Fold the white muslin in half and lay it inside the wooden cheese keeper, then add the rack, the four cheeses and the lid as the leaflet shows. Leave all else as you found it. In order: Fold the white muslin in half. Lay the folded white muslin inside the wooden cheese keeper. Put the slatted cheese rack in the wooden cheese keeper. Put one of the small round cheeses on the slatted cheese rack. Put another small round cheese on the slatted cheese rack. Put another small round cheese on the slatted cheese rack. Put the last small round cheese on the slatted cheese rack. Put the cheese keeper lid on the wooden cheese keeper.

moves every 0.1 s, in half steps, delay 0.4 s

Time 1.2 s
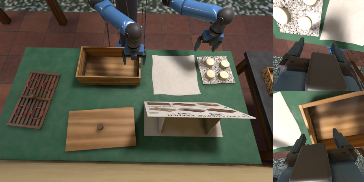C567 R501687372500600500400500502094e454639436 L604687395500600500400500502094e551646452

hold
R500496498500494500500
R500490492500484500486
R501484488500474500500
R501482486500468500465
R501480484500464500500
R501478484500464500490
R499480484500466500500
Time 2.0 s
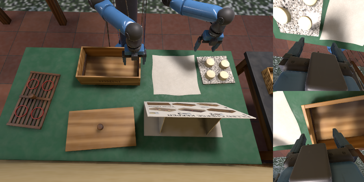C567 R501686370500600500400500490080e455638434 L604688395500600500400500502094e551646452

R499482484500468500500
R501484488500472500500
R500488492500480500500
R500492496500488500500
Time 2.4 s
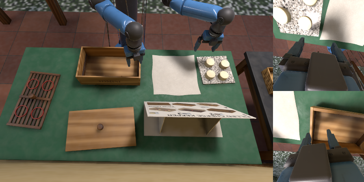C567 R501681367500600500407500464056e456637431 L604688395500600500400500502094e551646452

R500496498
hold
hold
B500501500
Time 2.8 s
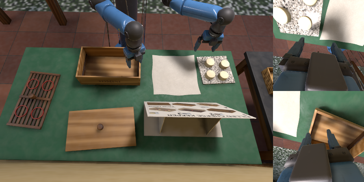C567 R501679365500600500414500450056e457635429 L604688395500600500400500502094e551646452

B503509500
B508523500
B513537500
B516546500
B518552500
B518552500
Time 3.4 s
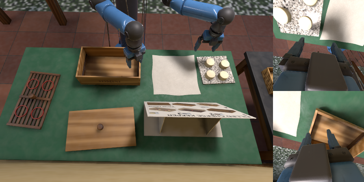C567 R503678364501600500414501449056e461635428 L606687395501600500400501502094e555646451

B516547500
B512536500
B508523499
B503510500
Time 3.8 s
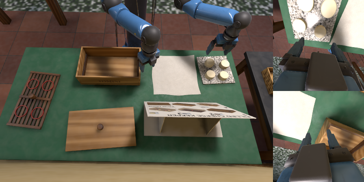C567 R525679356500600500414500449056e483635420 L628688386500600500400500502094e577646443

hold
hold
hold
hold
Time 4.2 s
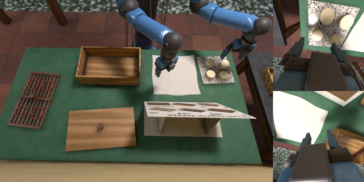C567 R539679351500600500414500450056e494635416 L642688381499600500400499502094e588646438

hold
hold
hold
hold
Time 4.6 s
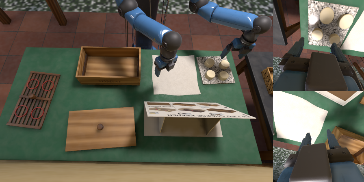C567 R538678351501600500414500450056e494635416 L641687382500600500400500502094e588646439

R498500502
R500510500e500510500 L500510500e500510500
R500524500e500526500 L502526500e500526500
R500534500e500536500 L500536500e500536500
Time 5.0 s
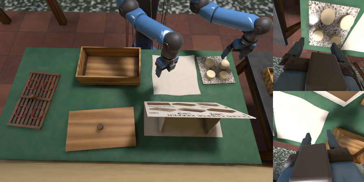C567 R539679351500600500414500449056e494635416 L642688382500600500400500502094e588646439

R500532500e500534500 L500532500e500536500
R500520500e500522500 L500518500e500522500
hold
hold
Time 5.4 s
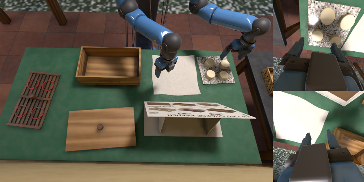C567 R539682351500600500414500449056e494640416 L642691382500600500400500502094e588651439

hold
hold
hold
R500502496500494500500 L487496489500510500500
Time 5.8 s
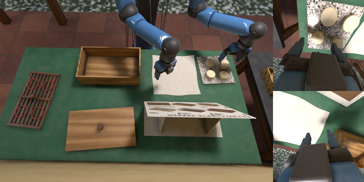C567 R539686351500600500414500449056e494643416 L642695382500600500400500502094e588653439

R500504494500488500500 L471490478500522500500
R498502492500482500500 L460488470500530500500
R499500490500476500500 L456490465500536500500
R501500488500476500500 L454492461500538502500
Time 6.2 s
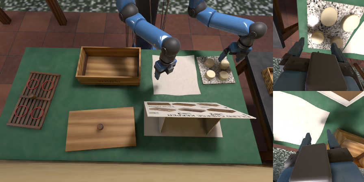C567 R539686351500600500415500448056e494643416 L641695381500600500400500505094e588653439

R501500488500476500500 L454494461502536502493
R501500488500474500500 L454496461502536502500
R499504488500474500500 L454498461500538502486
R499508490500476500500 L454500463500538502500
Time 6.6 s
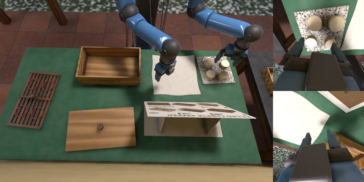C567 R539687349500600500424500435056e495642414 L631692373500600500405500530094e587653437

R501510490500476500500 L452500463500536502478
R501514490500474500500 L452500463500536502500
R501514488500474500500 L454502463500536502471
R501516488500476500500 L456504463502536502500
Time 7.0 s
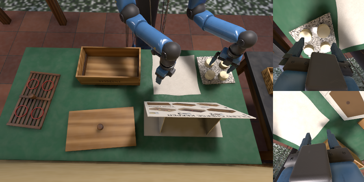C567 R539688346500600500438500421056e495641412 L621692365499600502417498556094e586653433

R501516488498476500500 L456506463502536502486
R499516488498474500500 L454508461502538502500
R499518488500474500500 L454508461502538502500
R501520488500476500500 L454512459500536500500
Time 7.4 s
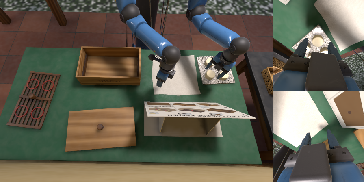C567 R539691343500600501455501411056e496639410 L611693357499600503436497577065e585652428

R501522486500476500500 L452516455496536500500
R501524486500476500500 L452520455496536500500
R501526488500476500500 L456524458494536500500
R501528490498480500500 L464530464494534502500
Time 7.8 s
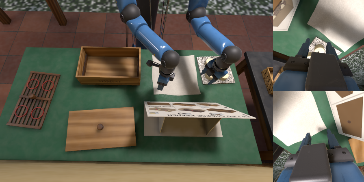C567 R539695341500600500473500404056e497638408 L601695348499600505460495592058e583650422

R500526494498482500500 L473530472496532502500
R498522498500486500500 L485526485496526500500
R498518500500490500500 L492520494496518500500
R500510500 L498512498
